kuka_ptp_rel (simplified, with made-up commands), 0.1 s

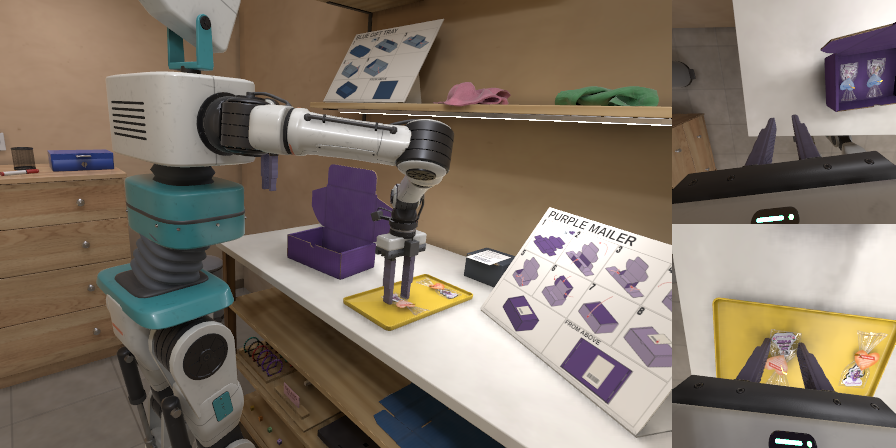R joints 85 61 -112 101 82 -64 -37, 428 -336 18, 0 0 -100, 98 -19 0, 49. L joints 103 50 -100 103 98 -88 52, 460 240 210, 0 0 -100, 0 -100 0, 30. Torso joints 407. Base. Camera -373 -859 459, 71 66 -26, 69 -72 5

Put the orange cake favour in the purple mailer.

R: PTP_REL {A1 0.73, A2 0.46, A3 0.41, A4 0.59, A5 0.43, A6 -1.01, A7 -0.11}
R: GRIP(44.6)
L: PTP_REL {A1 -0.02, A2 -0.04, A3 -0.01, A4 -0.05, A5 0.00, A6 0.00, A7 -0.02}
